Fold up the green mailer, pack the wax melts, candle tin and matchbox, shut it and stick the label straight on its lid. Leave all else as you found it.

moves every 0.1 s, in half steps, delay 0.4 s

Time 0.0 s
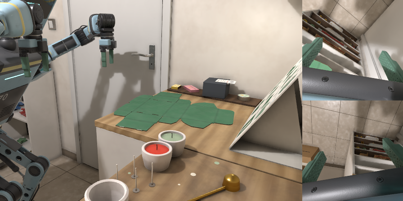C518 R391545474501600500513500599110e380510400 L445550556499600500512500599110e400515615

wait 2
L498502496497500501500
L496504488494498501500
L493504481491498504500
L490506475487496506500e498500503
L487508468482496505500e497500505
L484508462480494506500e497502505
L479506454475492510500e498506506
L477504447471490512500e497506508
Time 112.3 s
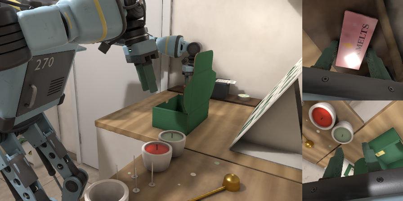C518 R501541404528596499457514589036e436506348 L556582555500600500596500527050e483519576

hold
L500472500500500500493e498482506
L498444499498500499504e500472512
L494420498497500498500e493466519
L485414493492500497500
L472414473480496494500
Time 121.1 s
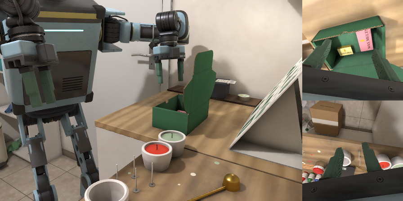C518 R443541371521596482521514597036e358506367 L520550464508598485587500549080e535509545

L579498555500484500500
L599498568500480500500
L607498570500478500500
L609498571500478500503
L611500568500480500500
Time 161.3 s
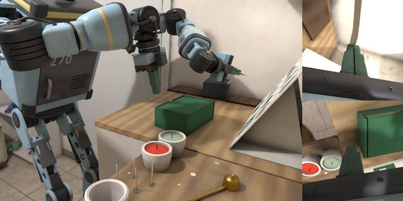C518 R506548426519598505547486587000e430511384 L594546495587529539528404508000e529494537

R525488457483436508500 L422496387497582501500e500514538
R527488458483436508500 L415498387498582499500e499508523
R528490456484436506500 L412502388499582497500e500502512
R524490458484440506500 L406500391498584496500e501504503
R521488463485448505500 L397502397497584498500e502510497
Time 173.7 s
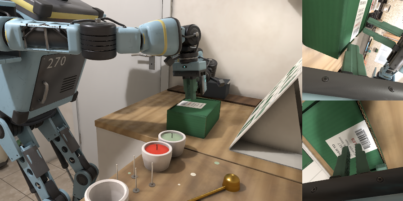C518 R537560451512599492432514572012e465509414 L536562467448534422481406472000e507522556

R519500486511572490506 L486542477500498500500
R519500486509572489500e502496508 L495528485
R519500486509572489504e502494508
R516500489509564489500e501496513 Le503494499
R513498491507552493500
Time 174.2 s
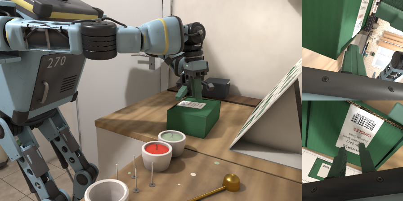C518 R542559447515598492493509599030e465509416 L526567462453531418484405473000e505525564

R508500495503530495500
hold
R501502498
hold
hold
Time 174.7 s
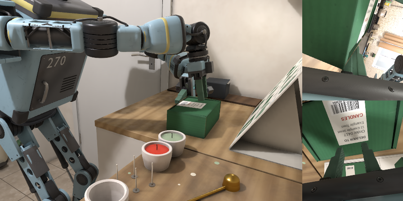C518 R546559444518598490548500588034e465508419 L526570461453531417484405473000e506526562

hold
R498514503 L506508494500498500500
R494528506500498500500 L512514489
R494532506 L508512491
R497524501
R499518502 L502502501500498500500
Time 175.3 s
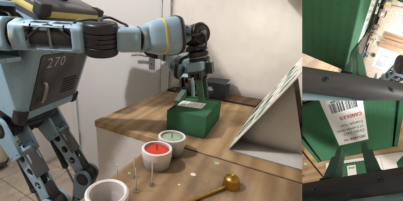C518 R546559444518598490549500587034e465509419 L526570461453531417484405473000e506526562

R498518503
R487518509
R474518514
R463520521
R455520526 L504498498
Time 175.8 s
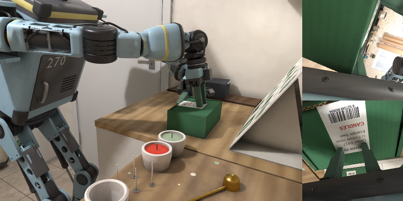C518 R546564445519598490549500587034e465512418 L527572460454531417485405473000e506527560

R453520529
R452520531501498506500
R453520529e494510480
R455520526
R467520519
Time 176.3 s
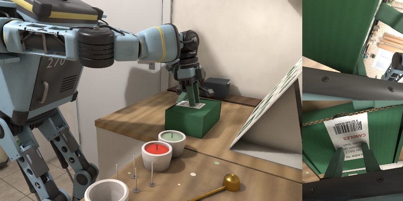C518 R539565448520597489549499587034e464514412 L526572460454531417485405473000e505527560

hold
hold
hold
R497494501
R497468493501500503512 L506496499500498500510
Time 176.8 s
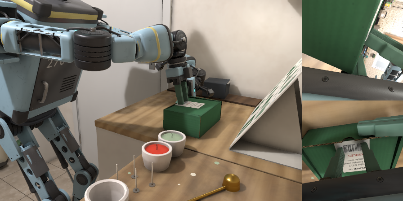C518 R531565453520597489548500587034e462515407 L526572460453531417485405473000e505527560

R493438474 L499480516500500500506
R478426456500500500520 L494462532500500500507
R465424443499500497500 L500438533
R461428438499500497510e474464429 L509424527500500500532
R464438442498500499500 L516418520
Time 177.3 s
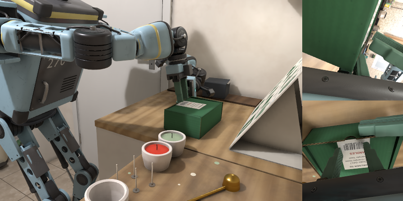C518 R530561452519598490548500588046e462514406 L527571460454531417485405473009e506527560

R471450456498500499500 L518426513500500500534
R484472476 L515434510
L512444507
R500502500 L507468504
L503490502
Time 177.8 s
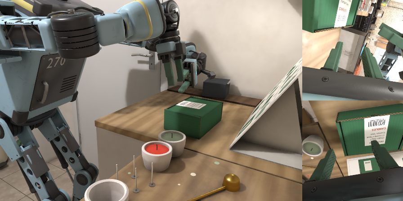C518 R521542437521597489548500588070e457505390 L529553467454531417485405472044e505518569

Le501494498
hold
hold
hold
hold
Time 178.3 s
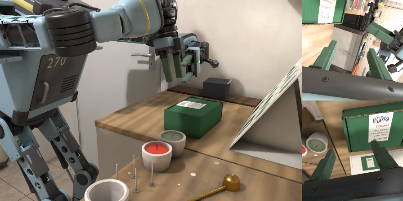C518 R520540435521597488548500588070e455504387 L531544469454531417485405472060e506513571

hold
hold
hold
hold
hold
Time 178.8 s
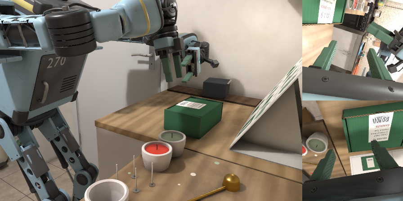C518 R520540435521597488548500588070e455504387 L531544468454531417485405473060e506512570

hold
hold
hold
hold
hold
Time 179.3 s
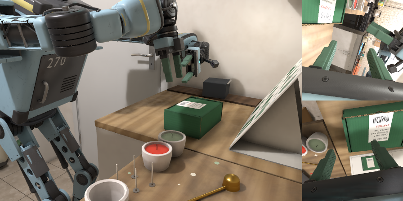C518 R520540435521597488548500588070e455504387 L531544468454531417485405473060e506512570

done
